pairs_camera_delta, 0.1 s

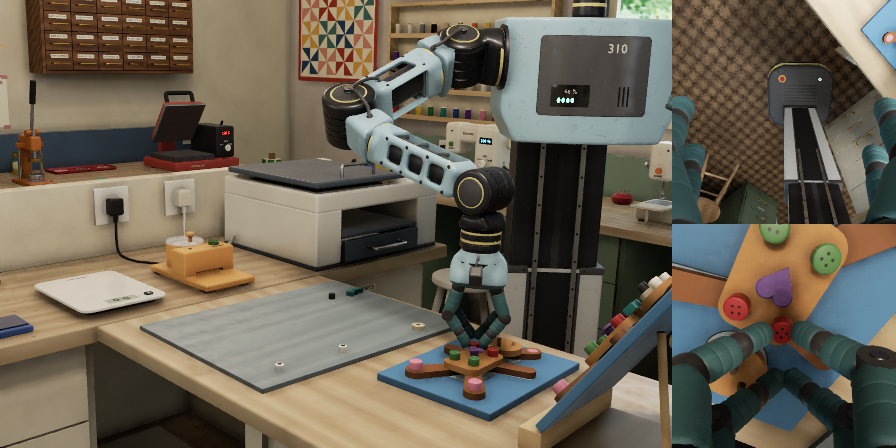R 208 167 1191, -2 98 21, -97 -7 21, 10, tips 18 -14 130, 19 12 131, -19 6 130, -19 -6 130. L 567 -177 1160, -2 98 21, -100 -3 3, 112, tips 19 66 131, 19 -66 131, -19 -66 131, -19 66 131. Base. Camera 455, 2 -98 -21

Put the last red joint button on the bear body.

R: position x=+0 y=+1 z=+1 grip=-10 thumb thumb_x=+0 thumb_y=+7 thumb_z=-2 index index_x=+0 index_y=-10 index_z=-5 middle middle_x=+0 middle_y=-10 middle_z=-5 ring ring_x=+0 ring_y=+9 ring_z=-5 | base forward=+0 left=+0 turn_left=+0.0
